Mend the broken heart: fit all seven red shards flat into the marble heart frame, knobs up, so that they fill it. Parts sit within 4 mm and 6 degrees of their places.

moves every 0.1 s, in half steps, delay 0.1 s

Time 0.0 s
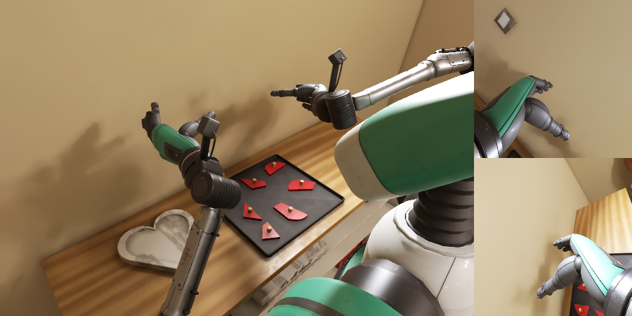C536 R536586442426524563567520572096t515488623i521606624m504606625r487607622l472604602e632549409 L474577392512497599599504488096t515512623i521394624m504394625r487393622l472396602e473641286

hold
B499502505
B497507517
B495513534
B492519550
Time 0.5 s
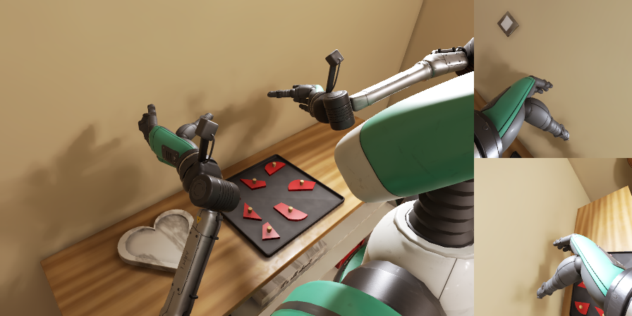C536 R530587439423524559564520574096t515488623i521606624m504606625r487607622l472604602e627549409 L470577386507497600600504493096t515512623i521394624m504394625r487393622l472396602e474641280

B489524563
B487528571
B487529575
B488528574
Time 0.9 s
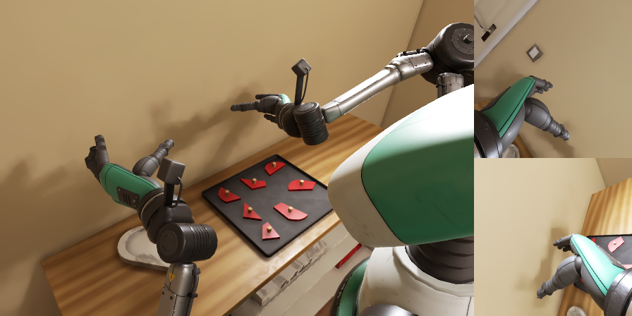C536 R502586416414524544549520585096t515488623i521606624m504606625r487607622l472604602e603549406 L453577353489497599599504511096t515512623i521394624m504394625r487393622l472396602e477641250

B488525569
B490522558
B493517544
B496510526
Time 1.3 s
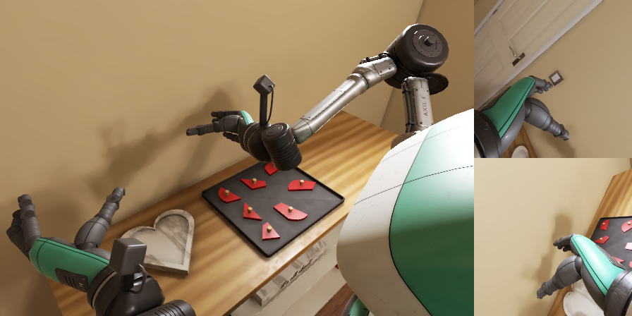C536 R482586393407524529534520592096t515488623i521606624m504606625r487607622l472604602e583549400 L444577322472497596596504528096t515512623i521394624m504394625r487393622l472396602e485641225

hold
L501500508
hold
hold
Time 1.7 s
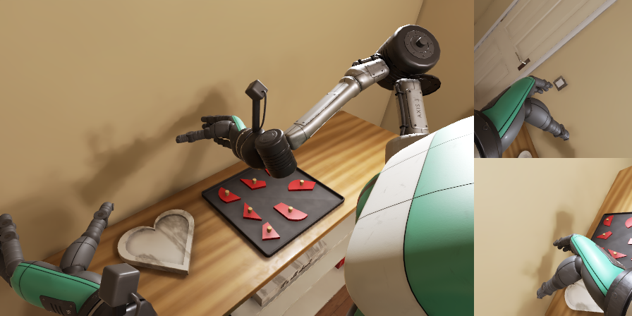C536 R481587392407524527532520592096t515488623i521606624m504606625r487607622l472604602e581549399 L444577321471497596596504529096t515512623i521394624m504394625r487393622l472396602e486641223

hold
hold
hold
hold
